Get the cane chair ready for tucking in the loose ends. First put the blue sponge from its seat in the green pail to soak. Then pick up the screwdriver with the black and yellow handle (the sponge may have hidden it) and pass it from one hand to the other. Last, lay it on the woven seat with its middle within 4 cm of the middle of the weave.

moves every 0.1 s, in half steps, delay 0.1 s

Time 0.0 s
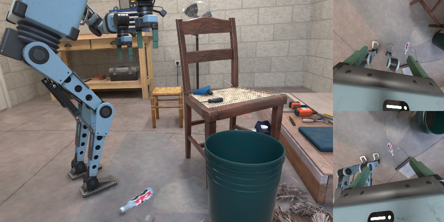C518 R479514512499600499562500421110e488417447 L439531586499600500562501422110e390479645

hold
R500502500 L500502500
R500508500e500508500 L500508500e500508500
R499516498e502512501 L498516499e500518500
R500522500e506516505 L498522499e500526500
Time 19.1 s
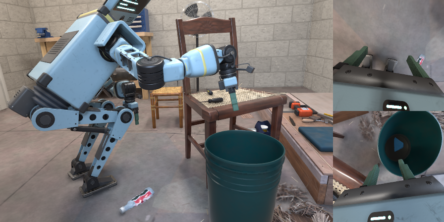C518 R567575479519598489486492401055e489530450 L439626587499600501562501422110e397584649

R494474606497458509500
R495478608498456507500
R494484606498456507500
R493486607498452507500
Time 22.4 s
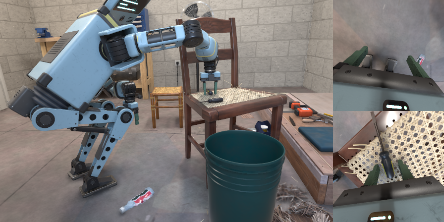C518 R561587584500600500600500503038e529501522 L439626587499600501562501422110e397584649

R502504499499500498462
L500500500
hold
R503504497500498500500 L502498499499500498460
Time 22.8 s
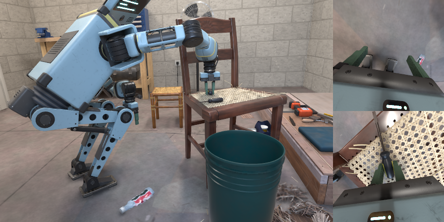C518 R561587584500600500600500503027e529501522 L439626587499600501562501422110e397584649

R501504489500490500500 L513490496502502491460
R498504480499480498500 L527478492506508484460
R494504466499468498500 L544462487508512472460
R491506455498458501500 L560450484512516463460
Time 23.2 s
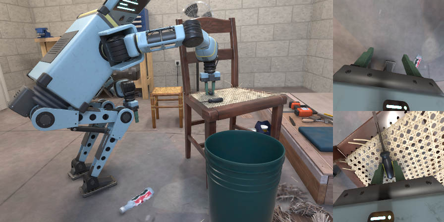C518 R560587581501600501599499517027e529500518 L444622585511599504558496419066e401583648

R490506447498450501500 L569442479514518458500e558474491
R490506445498446501500 L571440479516518456500e560468492
R488506447498446499500 L571438479516520456500e556468491
R486506452498448499500 L571436479514520456500e552466493
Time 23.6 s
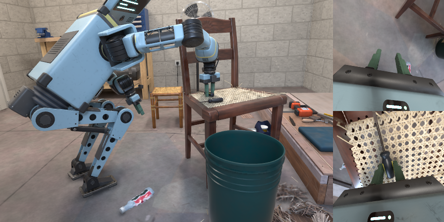C518 R558587571501600501585499552027e528500507 L460609581544589510543489410041e414577646

R482506462498446501500 L570436477514520456500e550464493
R478508469498446501500 L570434475513520454500e548462494
R474508476498448501500 L570434477513520454500e546460494
R470508482496448501500 L570432475515520454500e543458496
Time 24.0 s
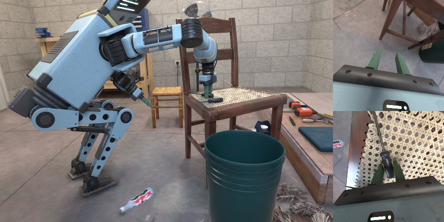C518 R554587565501600502559498581027e526501500 L475594576572568510525487404041e424568645

R466508491496446501500 L570434475516518456500e539458497
R465506496498446501500 L572440474514518456500e537458497
R468506499500448500500 L584456475512520457500e532462496
R470506499500454500500 L592476474513518459500e527468492
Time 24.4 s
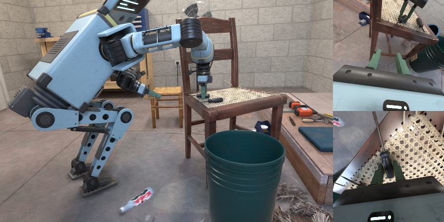C518 R548587565500600501524499597027e526500497 L492582570591540504508493401041e432560644

R477506499500464500500 L595496475510516465500e522478483
R483506499498476501500 L586512480509512474500e515488479
R489506499498486501500 L567516488505508482500e511494480
R496506499500494500528 L544512493503506489500
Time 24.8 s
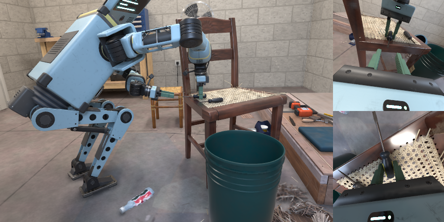C518 R544587565500600500504500600027e526500497 L510583566598520498498499400041e436556640

L522508497503504495500
hold
hold
hold
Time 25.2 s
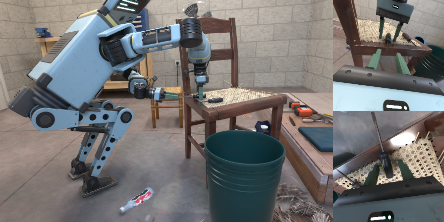C518 R544587565500600501504499600054e526500497 L513584565598517496496500400041e437556639

L500502500
R498504494
R498488494
R501464496
R504430501
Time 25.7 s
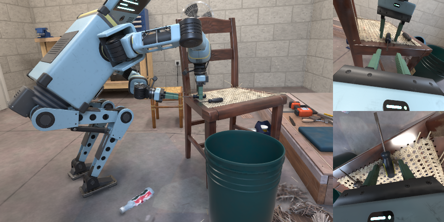C518 R544584564500600501504499600055e525499495 L513584565598518496496500400041e436556639

R504408501
R508400500
R510406499e490476488
R508428500e494486493
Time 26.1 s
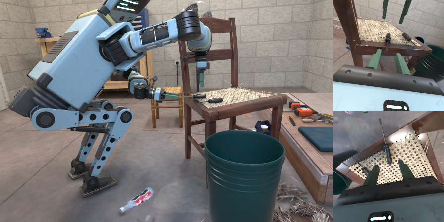C518 R546564564500600501504499600055e522493492 L513584565598518496496500400041e436556639

R504450501
R504474501
hold
hold
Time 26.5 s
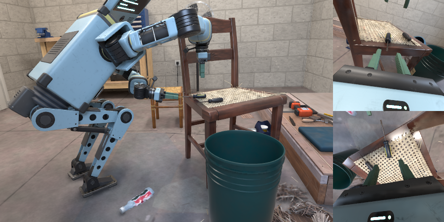C518 R547557564500600501504499600055e522491492 L513584565598518496496500400041e437556639

hold
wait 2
Le483524499
Le468546497
Le461554495
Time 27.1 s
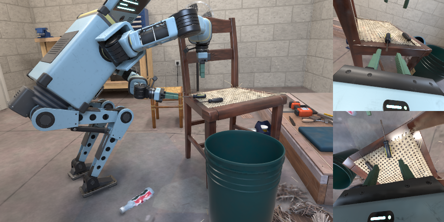C518 R547557564500600501504499600055e522491492 L513584565598518496496500400041e433561639

L501500502e460552491
Le456552486
Le457550482
L501502502e456548478
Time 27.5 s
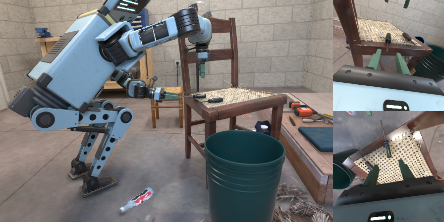C518 R547557564500600501504499600055e522491492 L513584565598518496496500400041e424572636

L501502502499498498500e460540477
L511502503e478522482
L526504503500502500500e501502489
L540506502e514490492
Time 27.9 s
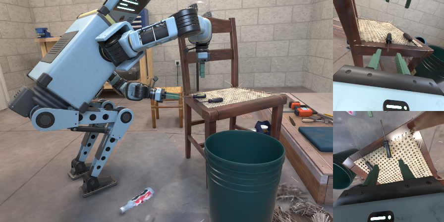C518 R547557564500600501504499600055e522491492 L515584566598517496496500400041e419577632

L549506502500502500500e522484489
L546506501e521484487
L537506499e517486487
L531506499
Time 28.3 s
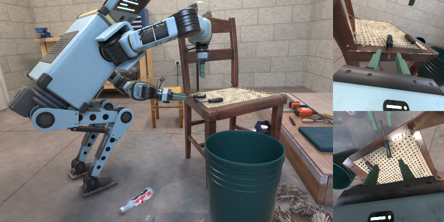C518 R547557564500600501504499600055e522491492 L525586566598517495495500400041e424574629

L527504498
L516502499500502500500
L512502498500502500460
hold
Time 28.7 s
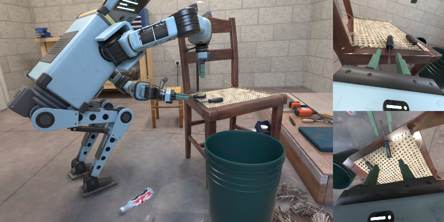C518 R546557564500600501504499600055e522491492 L527586567598518497497500400035e425573628

hold
hold
hold
hold
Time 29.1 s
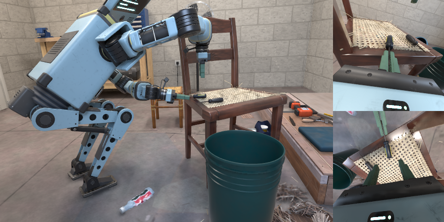C518 R547557564500600501504499600055e522491492 L529586566598518495495500400004e425573627

L502498501
L502482499
L504462501
L506444500e517482509
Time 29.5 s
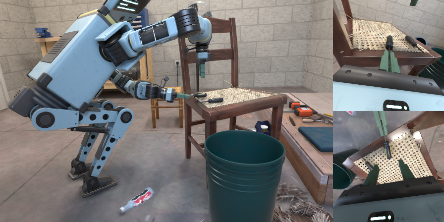C518 R547557564500600501504499600055e522491492 L529583566598518495495500400004e426572628

L508432500499500498500e522476512
L508438500e521476508
L508452500
L506472500
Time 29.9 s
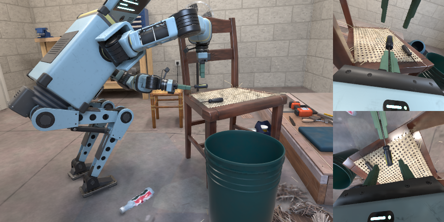C518 R547557564500600501504499600055e522491492 L531570566598517495495500400004e430567630

hold
hold
hold
R501518502499504498500
R502536501498506499500
